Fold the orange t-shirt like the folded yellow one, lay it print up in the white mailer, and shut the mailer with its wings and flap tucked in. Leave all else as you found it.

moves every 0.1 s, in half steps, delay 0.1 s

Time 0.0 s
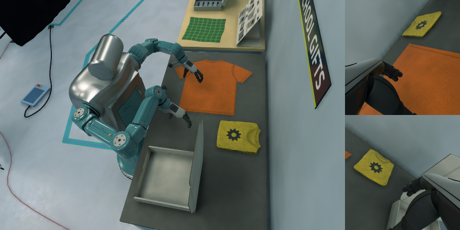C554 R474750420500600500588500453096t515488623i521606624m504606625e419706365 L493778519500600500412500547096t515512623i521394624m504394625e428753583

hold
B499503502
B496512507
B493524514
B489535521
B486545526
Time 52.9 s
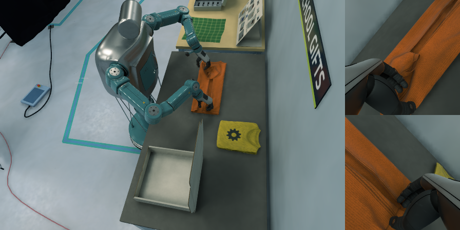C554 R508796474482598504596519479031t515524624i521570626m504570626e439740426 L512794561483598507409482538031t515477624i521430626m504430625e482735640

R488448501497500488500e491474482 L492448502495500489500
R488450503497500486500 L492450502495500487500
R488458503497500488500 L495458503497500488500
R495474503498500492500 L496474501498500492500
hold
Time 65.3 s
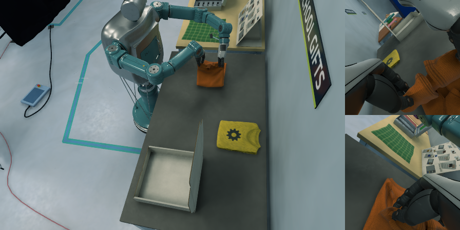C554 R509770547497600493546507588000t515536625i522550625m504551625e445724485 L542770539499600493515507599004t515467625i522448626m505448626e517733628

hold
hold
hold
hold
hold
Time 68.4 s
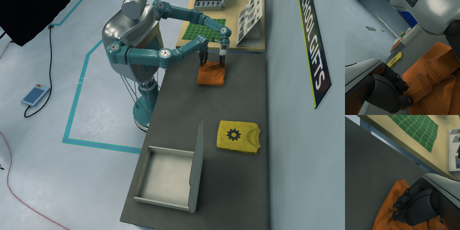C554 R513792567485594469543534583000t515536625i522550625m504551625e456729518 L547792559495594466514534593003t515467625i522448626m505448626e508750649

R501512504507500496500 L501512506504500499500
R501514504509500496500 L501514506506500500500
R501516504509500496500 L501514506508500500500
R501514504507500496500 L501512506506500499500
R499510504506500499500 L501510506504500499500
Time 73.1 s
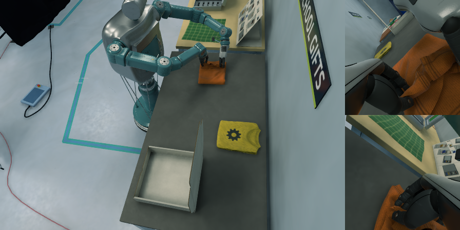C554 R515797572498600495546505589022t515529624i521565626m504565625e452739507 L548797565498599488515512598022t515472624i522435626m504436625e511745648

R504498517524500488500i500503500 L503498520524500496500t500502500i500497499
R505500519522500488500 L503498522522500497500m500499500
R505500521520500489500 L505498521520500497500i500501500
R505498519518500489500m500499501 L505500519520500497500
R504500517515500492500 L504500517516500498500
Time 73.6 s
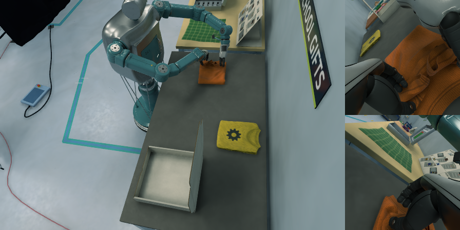C554 R517797577507599514546484588034t515523624i521571625m504571625e448745505 L549797570501600507515493599032t515477624i521430625m504429625e512742647

R502500516513500495500t500501500 L504500517510500500500
R502500516511500495500 L504500517508500498500
R502500516509500496500 L502502518506500499500
R504500516507500496500 L502502516
R504500516 L504500516
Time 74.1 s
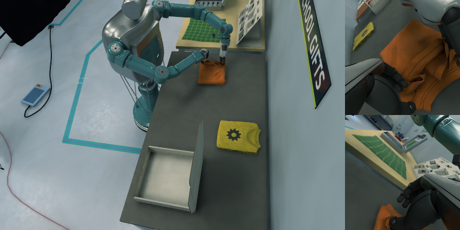C554 R518796582513596526544471585032t515523624i521571625m504570626e446750506 L550797576503599517515483597032t515477624i521430625m504429625e513740647

R503500514501500498500 L503498514
R502496510 L503496512
R501490504498500500500 L502490508498500500500
R500480498497500503500 L501482504496500501500
R498468490493506504500e510464481 L500468498496500501500
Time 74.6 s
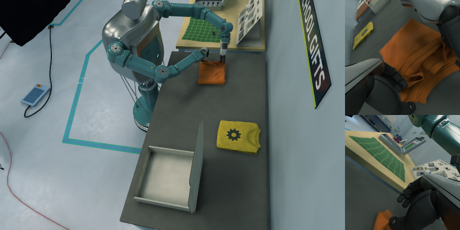C554 R519795585514595526544470585032t515523624i521571625m504570626e447749507 L551796579502599516515484598032t515477624i521430625m504429625e512739650

R497458480489512507500e513450470 L498454490496500501500
R498448466487520507500 L495446479e509476494
R497446455486526510500 L495446470
R495448448486530512500 L493446465
R493458448488530511500 L491454463
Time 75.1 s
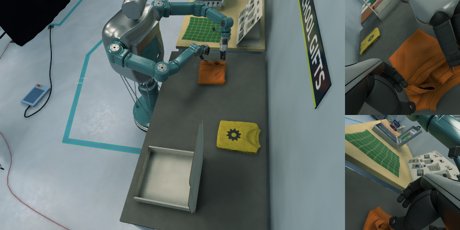C554 R518784578511598515557481580032t515523624i521571625m504570626e449737500 L550784575502599514515486598032t515477624i521430625m504429625e514735649

R496474466493518506500 L494472475
hold
hold
hold
R496500493500506500500 L493504496
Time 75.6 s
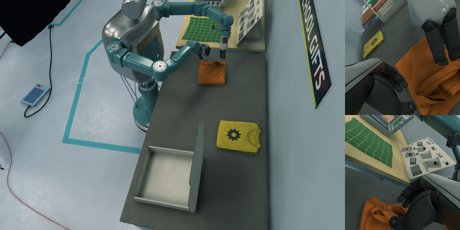C554 R517778570508599509568488572032t515523624i521571625m504570626e449731495 L549778570502599514515486598032t515477624i521430625m504429625e515733645

R490498486500512502500 L484508492
R487498481499516502500 L476514485502502500500
R484498477497520503500 L473518484504502499500
R483498473497522503500 L471520482504504499500
R483498473497524503500 L471520484
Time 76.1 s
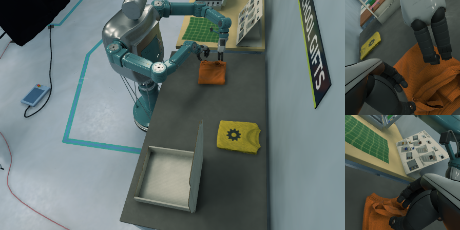C554 R514778566508599507576490564032t515523624i521571625m504570626e447730491 L544781567502599515516485598032t515477624i521430625m504429625e515734644

R483498471497526505500 L472522486502502500500
R483498471497526505500 L472526488502502500500
R483500471497524505500 L473528490
R485500473497522505500 L474528494
R485500475500524506500e493492487 L476530496
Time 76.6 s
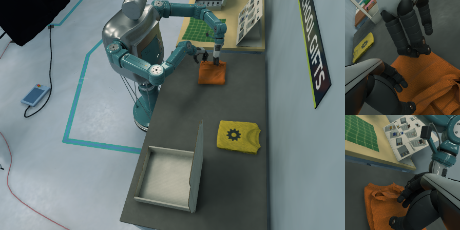C554 R510777558505600503589494545032t515523624i521571625m504570626e444729486 L537787564503598517518483597032t515477624i521430625m504429625e514737643

R485500475500524506500 L478532495
R487500472498526507500 L481530497
R487502474496528507500 L484524500
R488502476497530505500 L492518508
R490504476499530504500 L498516517
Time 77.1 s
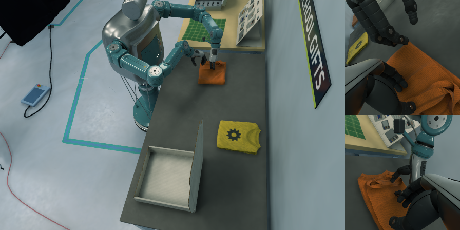C554 R505777551500600500598500520032t515523624i521571625m504570626e442728483 L531795563503598517518483597032t515477624i521430625m504429625e513741645

R492506477499530504500 L502510524t500496500i500502500m500501500e497494521
R496508483499528504500 L505506530t500492499i500505499m500502500
R497506488499526504500 L506504533
R500506490499524502500 L507502537t500496500m500502500
R502504491500522500500 L510500539t500500501i500501500
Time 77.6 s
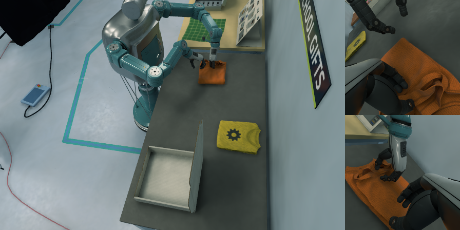C554 R504779546496600500600504496032t515523624i521571625m504570626e442729483 L532797569503598517518483597023t515470623i521434624m504431625e512741650

R500504494500522500500 L509502537t500507501i500495501m500498500
R500504492500522500500 L507502537
R500506492500522500500e506498509 L508502539
R500506492500522500500 L509504537
R500504492498524500500 L509504535
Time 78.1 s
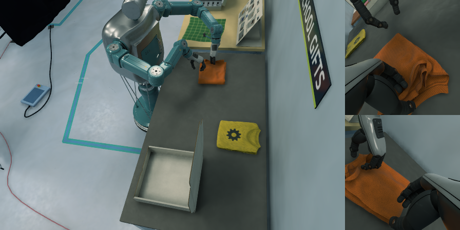C554 R504780544497600501597504475032t515523624i521571625m504570626e444730486 L534798580503599517518483597031t515476624i521430625m504429625e509739658

R501506489498526500500 L507492529
R501506489500526500500 L507480519
R500506492500524500500 L508470506
R500504494500520500500 L508464498
R500504494500516500500 L508464492
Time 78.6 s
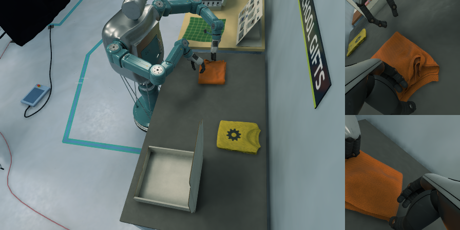C554 R504782541497600502588504452032t515523624i521571625m504570626e446732489 L536793586503599517518483597032t515476624i521430625m504429625e508736663

R501502496500514500500 L509466485
R501502496500510500500 L506472484
R500502498500508500500 L504476484
R500502498500506500500 L503480487
L504486491
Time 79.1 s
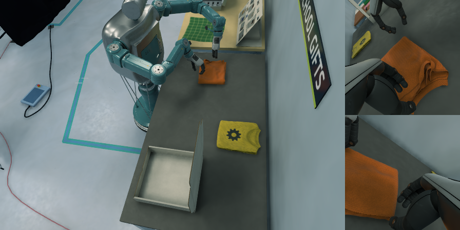C554 R504782540497600502582504443032t515523624i521571625m504570626e446733490 L538786583503598517518483597032t515476624i521430625m504429625e510735660

R500500498500502500500
L500498498
R500500500
L500500500
Rt500497501i500503500m500503500 L501500498t500503500i500497500m500497500
R501502498500504500500t500495501i500505500m500505500 L504500484500502500500t500505500i500495500m500495500
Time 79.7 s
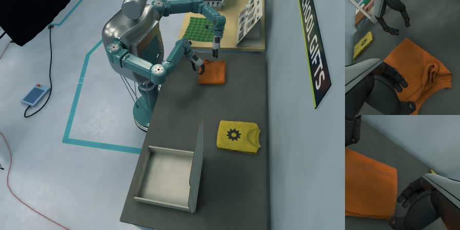C554 R504782540497600502581504442032t515523624i521571625m504570626e446733491 L538784581503598517518483597032t515476624i521430625m504429625e511734659

R502502493502510500500t500496500i500504500 L508498467500506498500t500505500
R504504491504516499500 L512498448499508496500
R505504488506520499500 L515498435499508496500e518498440
R505506488506520499500t500499500 L514500431499508494500
R505508486506522499500e500504500 L513500429499510494500
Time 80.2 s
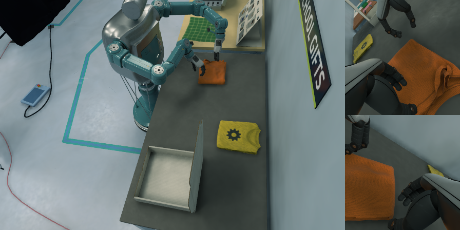C554 R505783538498600505575505434041t515519624i521575626m504575626e446735491 L541784571506599516522483596042t515481624i521425625m504424625e514735649

R503508489506524499500 L511500429499512494500
R505508486508524500500 L509498428499510494500
R505510486508526500500 L505498429499510494500
R505512486508528498500 L501500428499512494500
R505516488507528496500 L497506429499510494500
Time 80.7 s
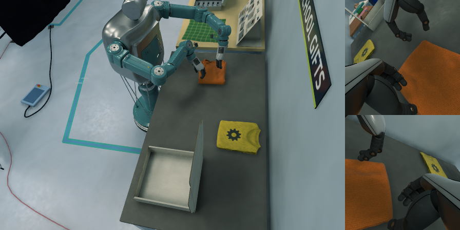C554 R506785535501599512558510419042t515518624i521575626m504575626e446737492 L544784552512598514531483594042t515482624i521425625m504424625e516735629

R505518488507528496500 L493512432497508495500
R505518488507528496500 L491520432497508495500
R505520488507526496500 L492528436497508495500
R505520488507524496500 L492532444499508494500
R504520491507522496500 L493530454499506496500
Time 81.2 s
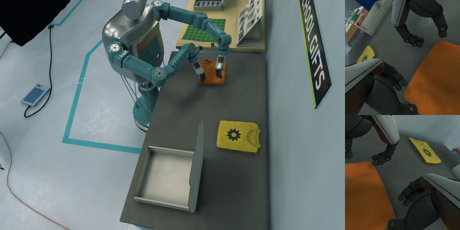C554 R508790531508598519534515407042t515518624i521575626m504575626e445743494 L542789532517598511538483591042t515482624i521425625m504424625e512737608

R503516495505518497500e499506504 L494524467499504496500
R503510497501512498500 L494518477
R501504498 L497510488498502499500
R500502500500502500500
L500500502500500500500
